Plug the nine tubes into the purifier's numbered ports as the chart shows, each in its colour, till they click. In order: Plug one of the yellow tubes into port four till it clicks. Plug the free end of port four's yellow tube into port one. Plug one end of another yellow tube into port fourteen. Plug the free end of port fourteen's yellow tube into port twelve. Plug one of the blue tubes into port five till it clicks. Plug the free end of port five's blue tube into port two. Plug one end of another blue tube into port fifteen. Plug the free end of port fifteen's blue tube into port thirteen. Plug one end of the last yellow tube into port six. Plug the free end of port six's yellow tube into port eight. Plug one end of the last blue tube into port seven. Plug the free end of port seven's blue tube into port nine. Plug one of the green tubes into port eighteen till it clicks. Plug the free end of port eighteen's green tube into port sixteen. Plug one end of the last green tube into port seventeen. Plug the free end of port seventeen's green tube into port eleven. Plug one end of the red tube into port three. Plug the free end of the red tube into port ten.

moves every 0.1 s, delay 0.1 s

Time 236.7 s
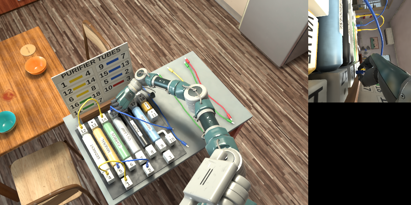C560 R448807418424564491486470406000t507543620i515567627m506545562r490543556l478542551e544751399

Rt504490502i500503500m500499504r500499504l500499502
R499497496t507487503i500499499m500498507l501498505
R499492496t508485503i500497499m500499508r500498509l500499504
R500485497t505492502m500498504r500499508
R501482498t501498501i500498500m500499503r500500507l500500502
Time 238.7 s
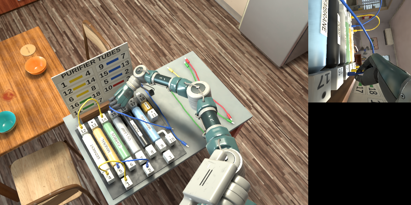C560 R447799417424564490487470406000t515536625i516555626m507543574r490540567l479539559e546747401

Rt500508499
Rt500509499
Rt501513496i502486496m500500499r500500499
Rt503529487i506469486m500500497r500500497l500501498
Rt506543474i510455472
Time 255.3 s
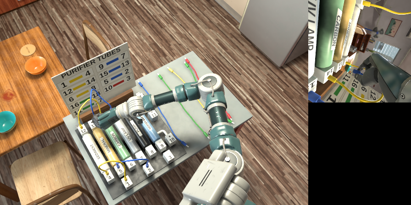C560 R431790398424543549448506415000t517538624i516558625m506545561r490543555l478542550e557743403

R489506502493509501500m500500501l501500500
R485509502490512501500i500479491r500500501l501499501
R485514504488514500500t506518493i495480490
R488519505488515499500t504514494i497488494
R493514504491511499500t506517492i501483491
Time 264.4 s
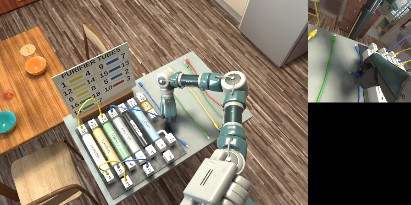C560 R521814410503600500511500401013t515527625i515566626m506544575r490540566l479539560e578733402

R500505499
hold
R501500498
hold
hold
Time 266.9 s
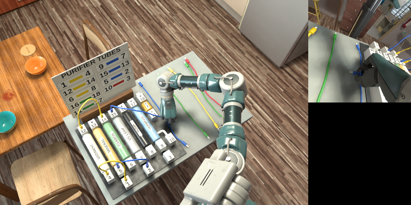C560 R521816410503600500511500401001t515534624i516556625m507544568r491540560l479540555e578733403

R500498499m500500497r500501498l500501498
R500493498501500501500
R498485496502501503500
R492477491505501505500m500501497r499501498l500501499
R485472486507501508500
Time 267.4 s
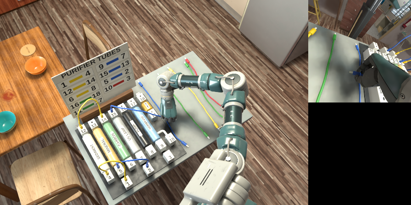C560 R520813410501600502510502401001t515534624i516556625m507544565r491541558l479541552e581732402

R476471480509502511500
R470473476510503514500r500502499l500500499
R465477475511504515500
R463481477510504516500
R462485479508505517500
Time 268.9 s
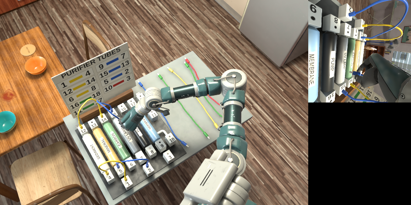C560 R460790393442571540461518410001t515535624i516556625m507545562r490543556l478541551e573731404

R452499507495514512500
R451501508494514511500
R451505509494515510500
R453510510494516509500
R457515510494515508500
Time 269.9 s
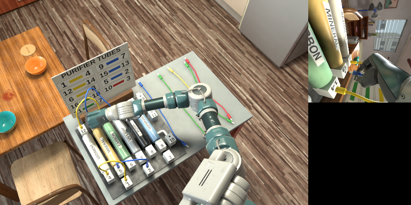C560 R423798402442563552427489433001t515535624i516556625m507545562r490543556l478541551e548751400

R501500499
hold
hold
hold
R502504497504500500500
R503509495507500499500e503519494
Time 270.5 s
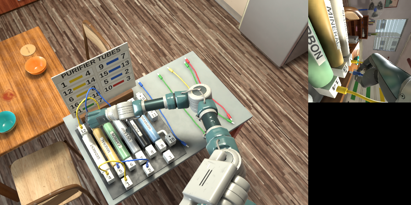C560 R423798402442562554427491432001t515535624i516556625m507545562r490543556l478541551e548752400

R503510495506500499500
R502507498
R501505499e501508497
R501505499e501509496
Re500506497
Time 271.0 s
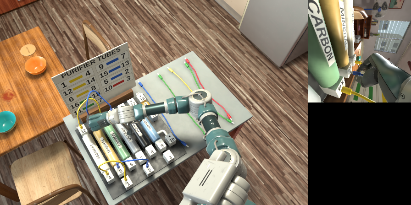C560 R424802401443559557427495432001t515535624i516556625m507545562r490543556l478541551e549759397

R501502499
R500502499
hold
hold
hold
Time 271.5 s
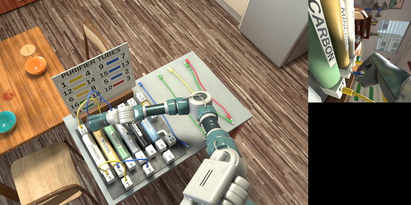C560 R424802401443559557427495432001t514535624i516556625m507545562r490543556l478541551e549759397

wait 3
R502505499500500501500t505535483i507465480m500500501
R503509500499500502500t506540478i509460474
R504512501498500502500t507541477i509459473
R504513502498500502500e505510496
R505514502498501502500m500500499
R505516502497501502500i510456472
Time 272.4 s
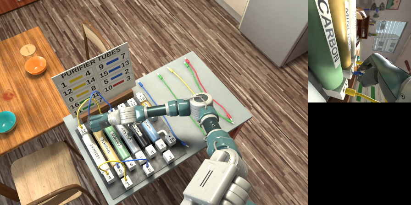C560 R424804401440557555428489432000t511539622i516559626m507545563r490543556l478541551e551763395

R504515502
hold
hold
hold
hold
R502509502
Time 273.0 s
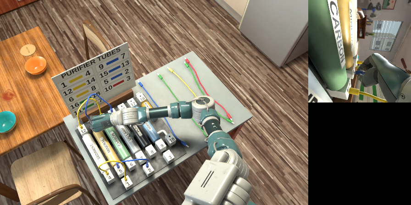C560 R425805401438556554428485432000t508542621i515561626m507545562r490543556l478541551e552764395

R502507503
R502505504
R503504504
R503506504t512533481i511452470
R503509504
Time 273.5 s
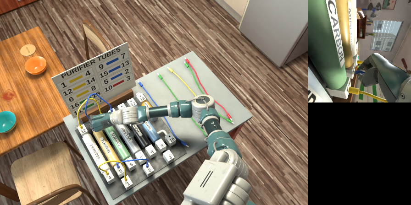C560 R425805402438557554428486432000t509543621i515563627m507545562r490543556l478541551e552763396

R503512503
R503515503
R503517503t511530482i511450468
R503518504t512531481i511450470
R503518504
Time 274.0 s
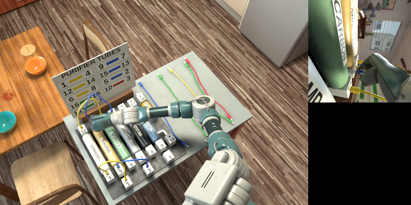C560 R426806402437556554428485432000t507546619i515565627m507545562r490543556l478541551e552764395

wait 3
Rt513528484
hold
hold
R498508499t507515494i505470490
R494503495t500499500i500499500
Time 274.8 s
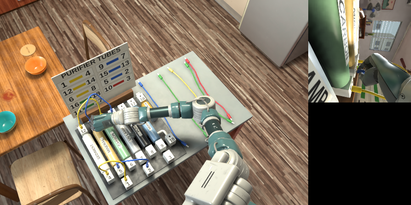C560 R426806402438556554428485433000t506547619i516565627m507545562r490543556l478541551e552765395

R494502495i499501500
Rt500501499i497504500
R497499497t502501499i499504500
Rt502500499i499504499
R499497496t506492502m500499504r500498504l500499503
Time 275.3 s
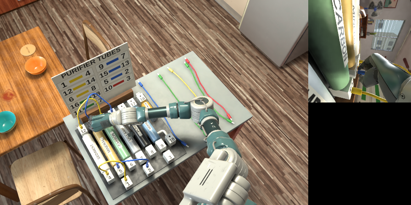C560 R424807402440558555427487433001t504540620i515569627m507545562r490543556l478541551e551765394

R499496497t509488503i500499499
R500491498t512487504i501497499m500499508r500498507l501498506
R501486498t508492503m500500505l501499505
R501483498t502497502m499500504l501500505
R500484498t499501500i500499500m499500502r500500502l501500504
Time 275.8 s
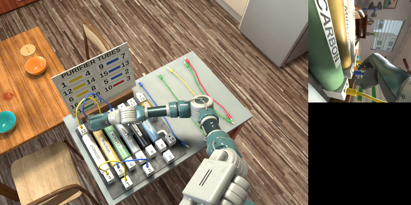C560 R424802402439558555427487433014t516527624i515567625m507544570r490541563l479539558e551764395

R500489499i500499500m500500502r500500502l500500504
Rm500500502r500500502l500499504
Rm500500502
Rt500501500i500497500m500500503r500500501l501500500
Rt500503500i500495500m500500502l500500498
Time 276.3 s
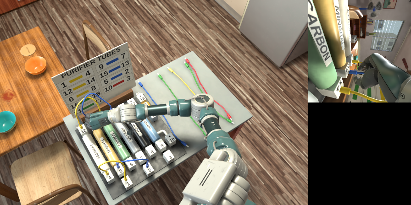C560 R424800402439558555427487433011t515528624i515566625m506544573r490541566l479539562e551763396

Ri500495500
Rt500503500i501495500l500500498
Rt500503500i501495500
Rt500503500i501495500
Rt500503501i500494500
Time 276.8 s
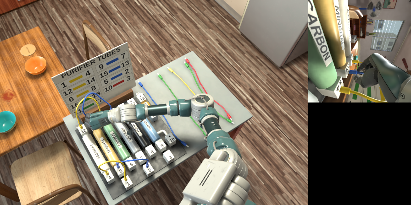C560 R424800402439558555427487433003t515533624i516559626m506544574r490540566l479539560e551763396

Rt500503500i500500499
Rt500504500
Rt500505500i500501499
Rt500501500
Rt501512496i502486496m500500498r500500499l500500499
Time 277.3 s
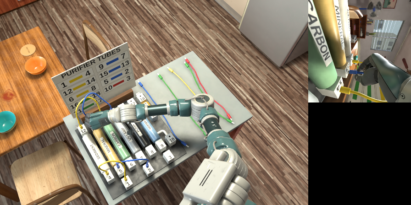C560 R424800402439558555427487433000t515537625i516560625m506544574r490541566l479539560e551763396

Rt502521491i504477491m500500497r500500497l501500497
Rm500500497
Rt503520491i504479491m500500497r500500497
Rt504524489i505475488m500500497r500500497l500500497
Rt504528486i506472485m500500497
Rt505532483i507468482m500500497r500500497
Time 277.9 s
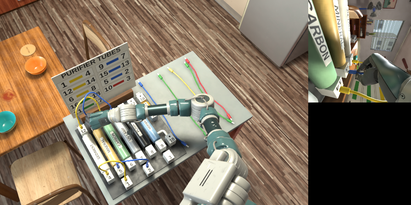C560 R424799402439558555427487433000t515540623i516555625m506544569r490540561l479539555e551762396

Rt506536479i508465478m500500497r500500497l500501498
Rt507539476i509462474m500500497
R501502499t506539476m500500497r500501497l500501498
R501505499m500500497
R502508500499500500500i509461474l500501499
R503511501m500501498r499501499l500501499
R503514501498500500500l500501499
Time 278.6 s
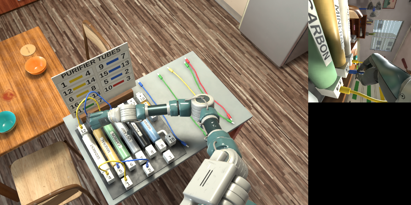C560 R424800402439557554427486433000t515541623i516555625m507544564r490541557l478540552e551763396

R503516501l500501499
R503517501r500501499
hold
hold
hold
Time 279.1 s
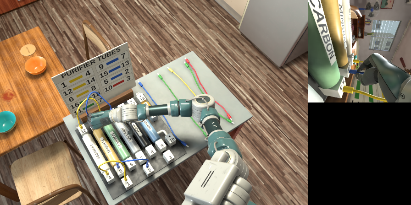C560 R424801403437557553428484433000t515541623i516555625m507545563r490543556l478542551e552763396

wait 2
R501504499e499494503
R500496498
R500495499
hold
R501496498500500500500t506535480i508464478
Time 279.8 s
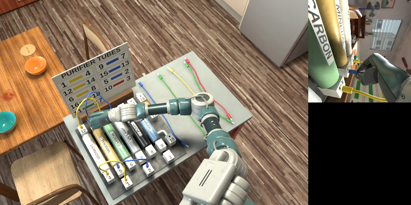C560 R424801403439559553427485433000t515541623i516555625m507545563r490543556l478542551e552761397

Rt506539476i509461474
hold
Rt506537479i508463477
Rt504530485i506469483m500500499r500501499
Rt503523490i505476489m500501498r500501498l500501499
Rt502519493i503480492m500500499r500501499
R501498499t502516494i503483493m500500501l500500501
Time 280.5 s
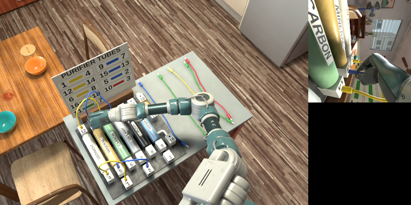C560 R424800403439559553427485433000t515540624i517555625m507546561r490544555l478543550e552761397

R501499499t501505497i501494497m500501503r500500503l501498503
R501501499t499491500i498507500m500499508r500497508l501497506
Rt499487500i498512500m500498511r500498507l501498508
Rt500486501i498513500m500496506l501499506
Rt500492501i498508500m500499504r500499504
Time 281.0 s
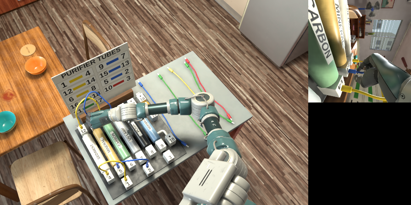C560 R424800403439558553427485433011t515529624i516565625m507543572r490541562l479539558e552761397

R505497494500500499500t500499500i499501500m500500502r500499504
R512489490499499498500l500500501
R524482487498499495500t500502500
R535478488497499492500
R545479492495498489500i500499500e532465513
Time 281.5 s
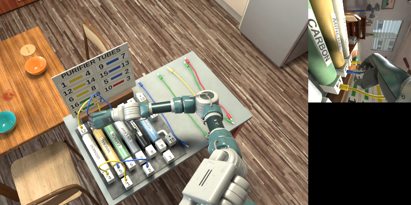C560 R431795400441562552427487433012t515528624i515567625m507543574r490540566l479539559e556759398

R550482498493498486500
R553486505492498484500
R554491507492499483500
R554495510491499483500
R554498512490500483500
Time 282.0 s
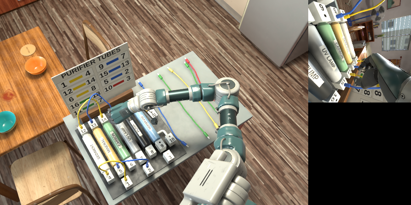C560 R460789401460582541427498432012t515528624i515566625m507543574r490540566l479539560e576740402

R554500513490501483500
R554502513490502484500
R554504513490502484500
R554506513489503484500
R553507512489504485500
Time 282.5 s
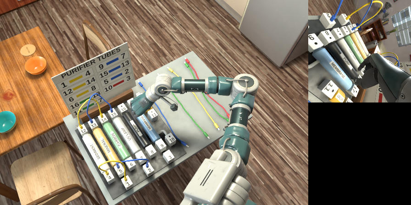C560 R488791407485596525426506433012t515528624i515566625m507543574r490540566l479539560e590732399

R553507510489505485500
R554508509488505486500
R554509508488506487500
R555510507488507488500
R555511505488507489500
